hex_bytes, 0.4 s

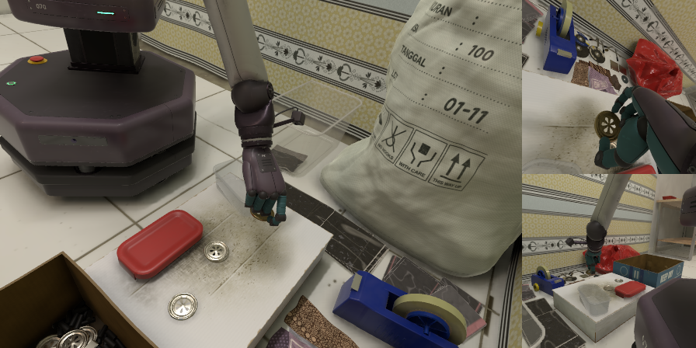R 58 457 439, -9 99 -6, 42 -2 -91, 28, tips 16 17 107, 16 77 107, 6 45 63, -10 41 57, -22 41 52. Camera 641, 8 63 78, 99 -12 0

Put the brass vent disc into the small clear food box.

8D43D281B7C26DF5FBDD18008008008008008008008008007F580E7F37F880B7F4
